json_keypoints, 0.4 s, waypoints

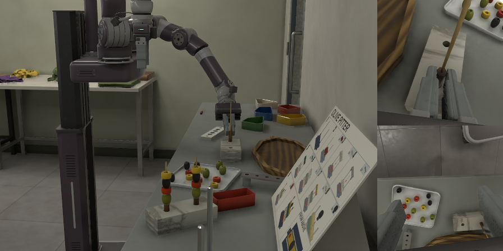R 183 -422 1200, 0 0 -100, 0 100 0, 94. L 483 -284 937, 1 -81 -58, -100 -2 0, 12. Base. Camera 310 -1877 1347, 1 97 -24, 100 -1 0
{"right": {"points": [183.5, -422.0, 1320.1, 183.3, -478.8, 1200.0, 183.3, -364.8, 1200.2]}, "left": {"points": [481.7, -186.5, 1006.2, 467.7, -284.5, 936.6, 499.3, -284.0, 936.7]}, "base": [0.0, 0.0, 0.000]}

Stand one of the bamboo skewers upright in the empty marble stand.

{"right": {"points": [183.5, -422.1, 1320.1, 183.4, -478.8, 1200.0, 183.4, -364.8, 1200.3]}, "left": {"points": [481.7, -186.5, 995.0, 470.2, -284.6, 925.5, 497.0, -284.1, 925.6]}, "base": [0.1, 0.0, 0.000]}
